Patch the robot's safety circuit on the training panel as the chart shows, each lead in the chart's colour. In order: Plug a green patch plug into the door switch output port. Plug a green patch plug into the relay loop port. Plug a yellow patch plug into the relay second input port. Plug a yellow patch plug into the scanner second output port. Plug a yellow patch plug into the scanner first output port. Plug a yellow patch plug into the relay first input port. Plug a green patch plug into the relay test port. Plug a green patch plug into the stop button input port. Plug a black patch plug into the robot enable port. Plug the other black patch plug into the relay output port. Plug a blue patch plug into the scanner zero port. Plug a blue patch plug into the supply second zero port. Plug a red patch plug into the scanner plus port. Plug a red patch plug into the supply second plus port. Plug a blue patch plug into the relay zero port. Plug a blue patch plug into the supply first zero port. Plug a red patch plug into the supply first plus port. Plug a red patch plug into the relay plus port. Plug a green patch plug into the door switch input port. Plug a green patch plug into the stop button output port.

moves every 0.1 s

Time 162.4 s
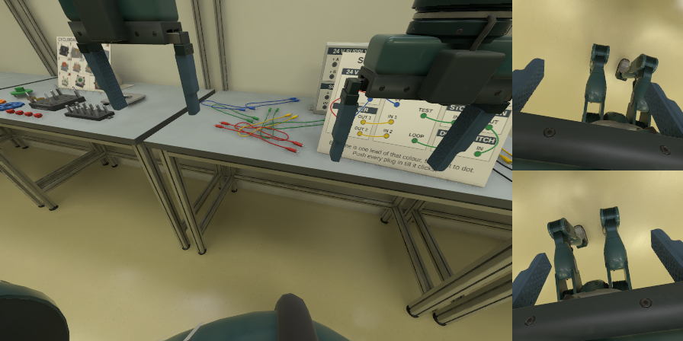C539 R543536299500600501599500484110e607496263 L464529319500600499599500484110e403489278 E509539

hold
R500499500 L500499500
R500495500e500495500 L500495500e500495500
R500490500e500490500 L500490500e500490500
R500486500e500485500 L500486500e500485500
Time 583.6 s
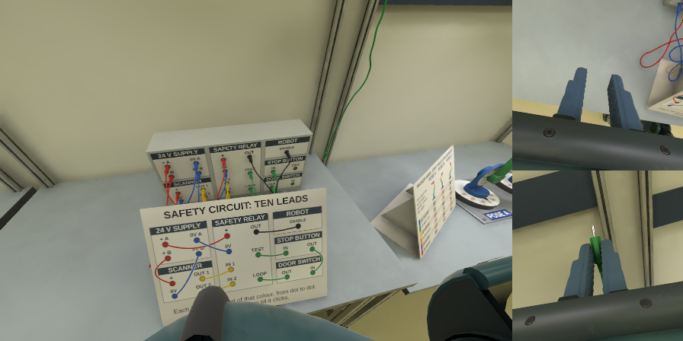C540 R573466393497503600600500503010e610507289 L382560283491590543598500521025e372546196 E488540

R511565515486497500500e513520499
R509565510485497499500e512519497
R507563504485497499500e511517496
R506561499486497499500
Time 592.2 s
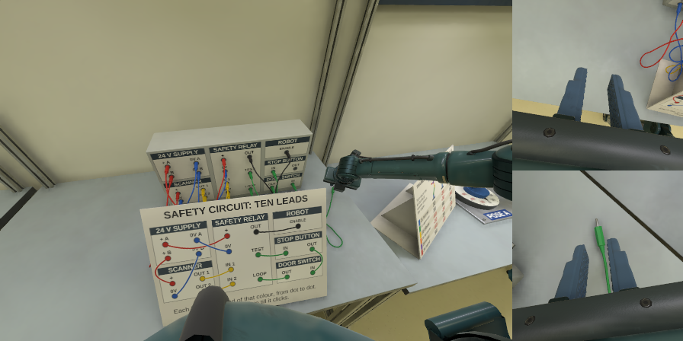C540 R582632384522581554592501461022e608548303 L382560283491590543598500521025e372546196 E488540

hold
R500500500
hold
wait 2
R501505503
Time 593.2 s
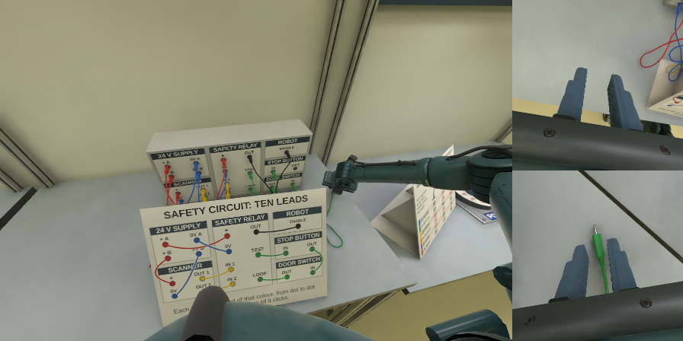C540 R585641388523581553592500461022e604552306 L382560283491590543598500521025e372546196 E488540

R503518507500500500500e489508507
R502512504
R501508503
hold
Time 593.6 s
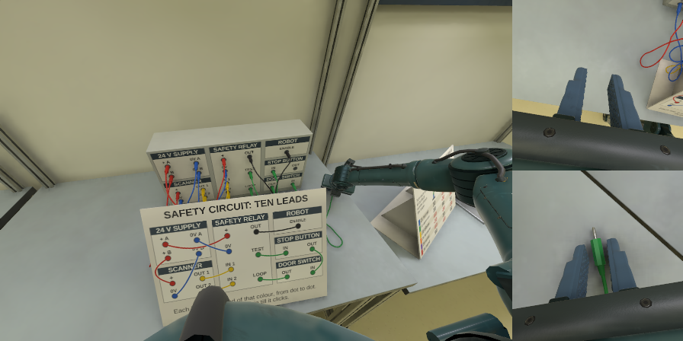C540 R585645390523581554592500461022e601555309 L382560283491590543598500521025e372546196 E488540

hold
hold
R500502500500500500478
hold
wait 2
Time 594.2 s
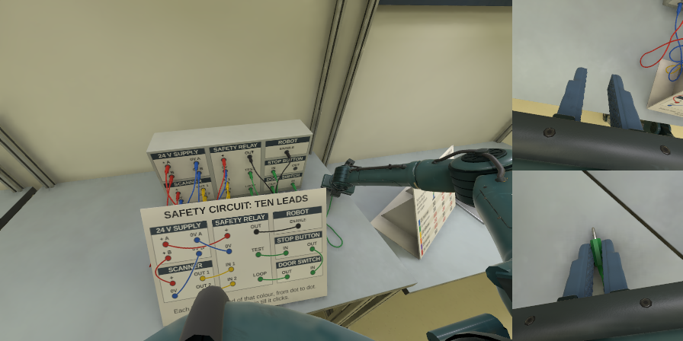C540 R585645390523581554592500461011e601555309 L382560283491590543598500521025e372546196 E488540

hold
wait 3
R502498500
R501492500
R497482499500499502500
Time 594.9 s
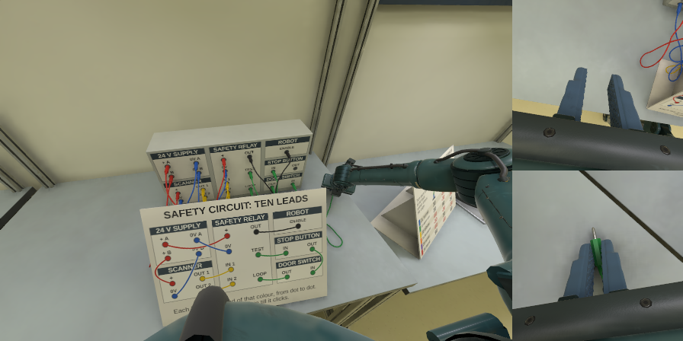C540 R585644390523581554592500461010e601554308 L382560283491590543598500521025e371546196 E488540

R491474497501496505500
R482468493502491509500
R472467489502485514500
R461468484502481519500e524483479
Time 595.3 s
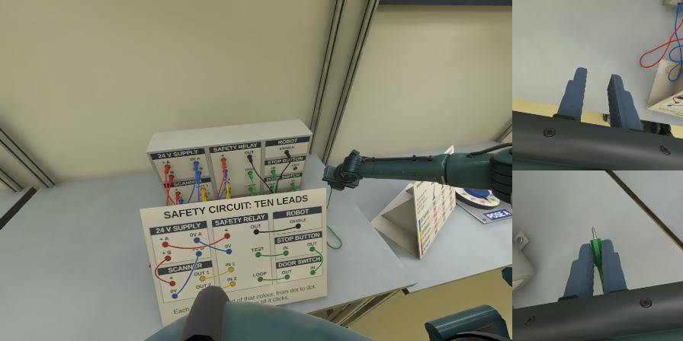C540 R578632387505582557595513473010e610548302 L382560283491590543598500521025e372546196 E488540

R452469479502478523500
R447470477502477523500
R446472479501478522500
R451478486501482519500
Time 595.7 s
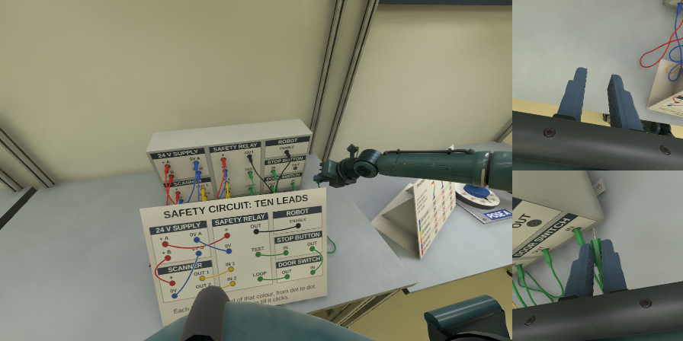C540 R556619378461575554590543504010e617544295 L382559283491590543598500521025e371546196 E488540

R459485495501486515500
R471495505500490509500
R484502513500495505500
R492505514
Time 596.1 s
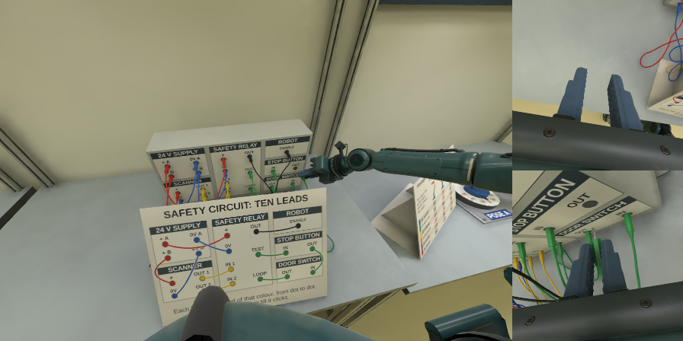C540 R544615379443567547581556517010e614548297 L382559283491590543598500521025e372546196 E488540

R497504510
hold
R500501501
hold
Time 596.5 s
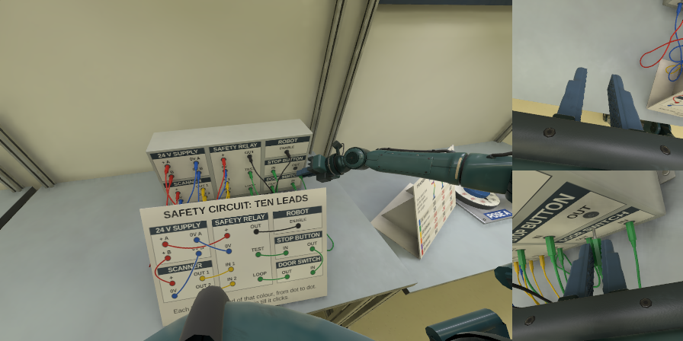C540 R543616382443567547581556517010e612550299 L382559283491590543598500521025e371546196 E488540

R500500500
hold
R500500502
R499500505501501500500
R498500506501502500500
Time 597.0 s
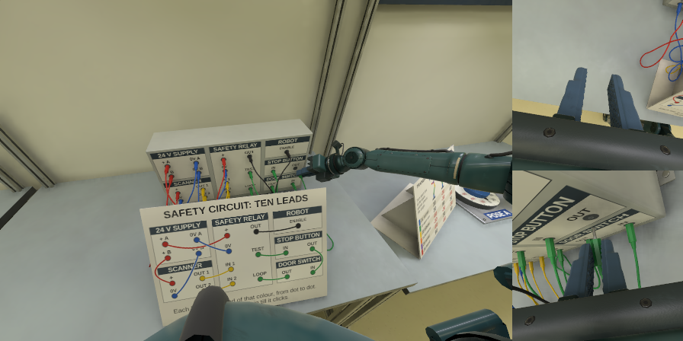C540 R543616383443567548581556517010e612550300 L382559283491590543598500521025e371546196 E488540

R499499506
R499499506
R499500506
R499501506
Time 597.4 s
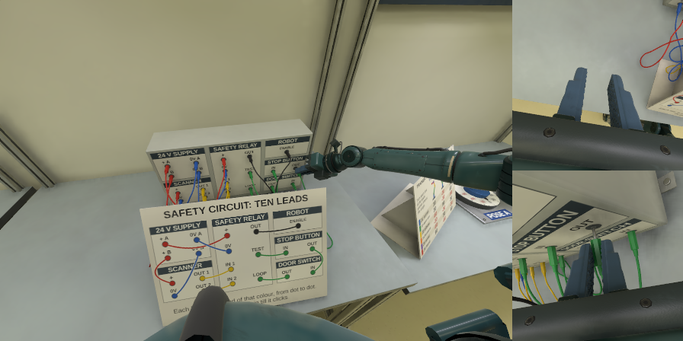C540 R542616386444567549581556516010e610550301 L382559283491590543598500521025e371546196 E488540

R499500506
R499499507
R499499508
R499499509
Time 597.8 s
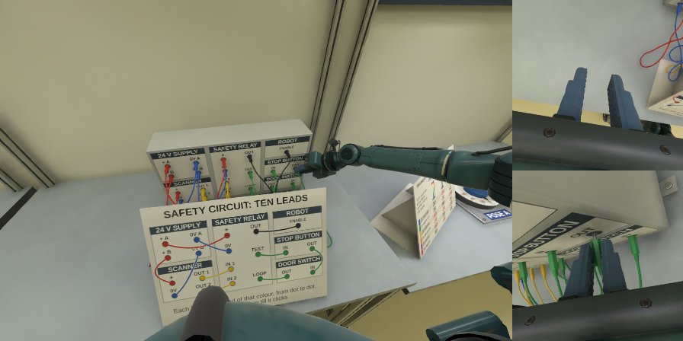C540 R542616388444567548581556516010e609551302 L382559283491590543598500521025e371546196 E488540

R499499508
R498498510
R498498511
R498498513
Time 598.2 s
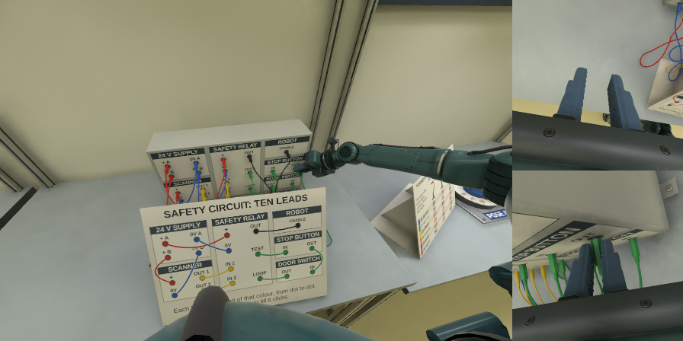C540 R541616389444568548581556516010e608552304 L382559283491590543598500521025e371546196 E488540

R498498510
R498498511
hold
hold
R499498506
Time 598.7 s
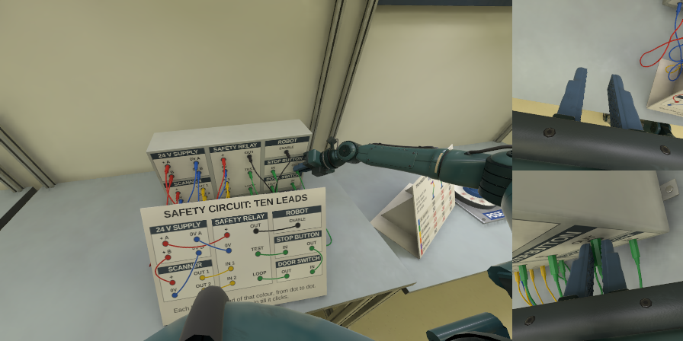C540 R541616390444568547581556516010e607552304 L382559283491590543598500521025e371546197 E488540

R500499502502502501512
R500499501
hold
hold
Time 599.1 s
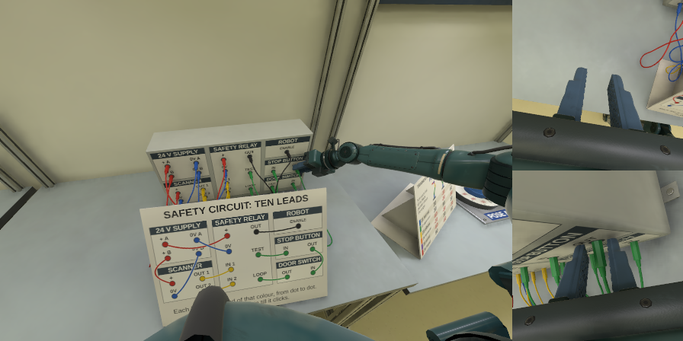C540 R541616389444567549581556516022e608552303 L382559283491590543598500521025e371546196 E488540

hold
hold
R503496498
R506491495
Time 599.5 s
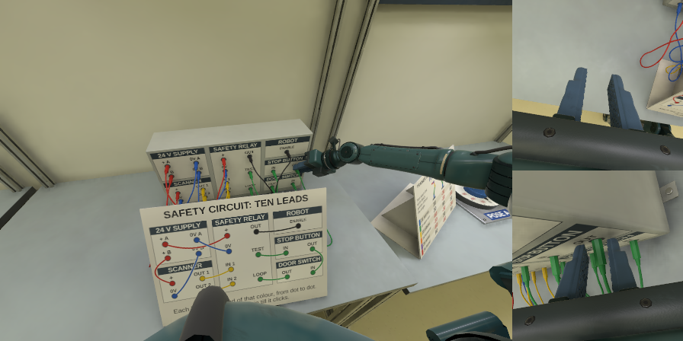C540 R542615389444567549581556516022e609551302 L382559283491590543598500521025e372546196 E488540

R510485491500499500500
R516480485
R523477475498497499500
R530479466496496498500
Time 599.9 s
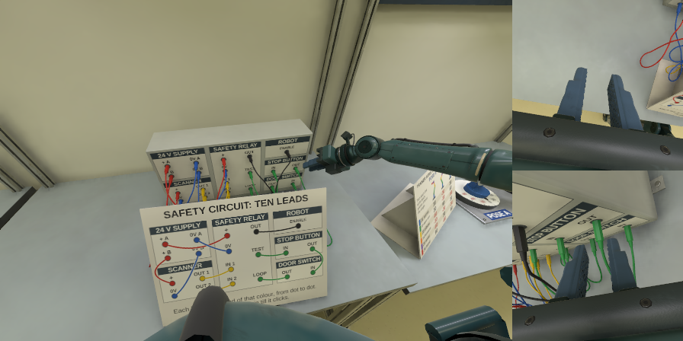C540 R550607380443568546581556517022e616547295 L382559283491590543598500521025e372546196 E488540

R535483458495494497500
R538487452494492496500
R540489450493492496500
R540488450493492496500
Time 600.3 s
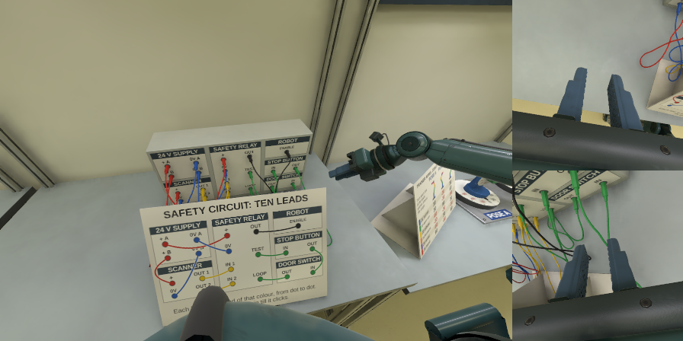C540 R567601360443575535582553520022e628544277 L382559283491590543598500521025e371546196 E488540

R536481452495493493500
R532473456497495489500
R526463462500498485500
R521454468504501482500
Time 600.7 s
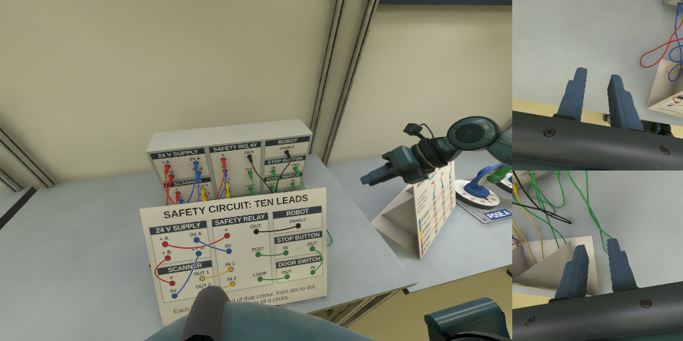C540 R579588342456584531589538524022e633543259 L382559283491590543598500521025e371546196 E488540

R518448471506502480500e503504476 Le501500500
R517446473506502479500
R515450476506502481500
R513458480504502483500
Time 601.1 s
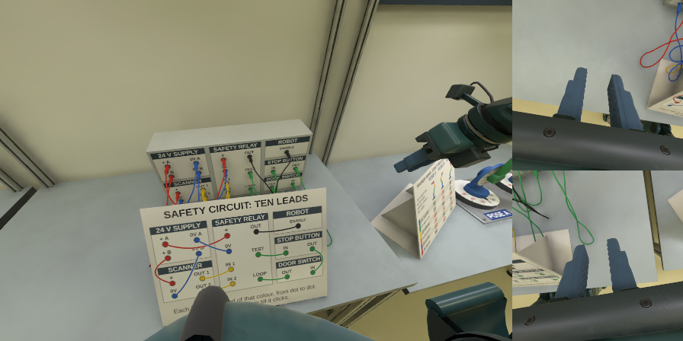C540 R586566331482590540597510523022e634544250 L382559283491590543598500521025e372546196 E488540

R509470486503502488500
R505481492502501493500
R503491496
R501497499500500499500
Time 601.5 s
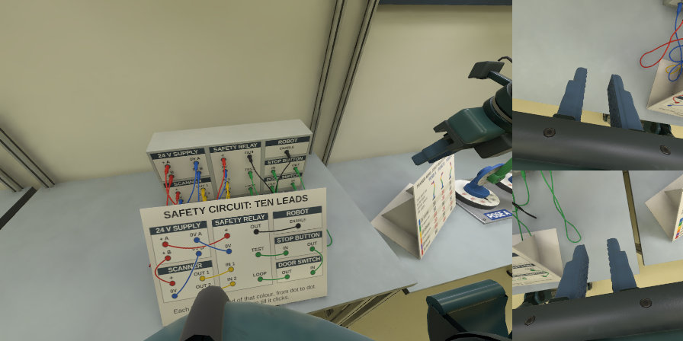C540 R588559327491590543598500521022e634544251 L382559283491590543598500521025e372546196 E488540

hold
hold
hold
hold
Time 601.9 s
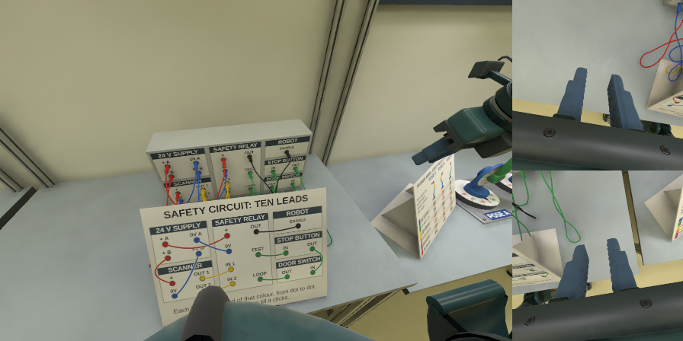C540 R588559328491590543598500521022e634544251 L382559283491590543598500521025e372546196 E488540

hold
hold
hold
hold
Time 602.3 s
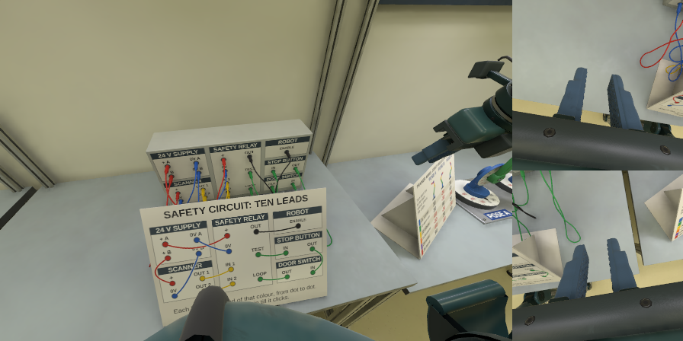C540 R588559328491590543598500521022e634544252 L382559283491590543598500521025e372546196 E488540

done
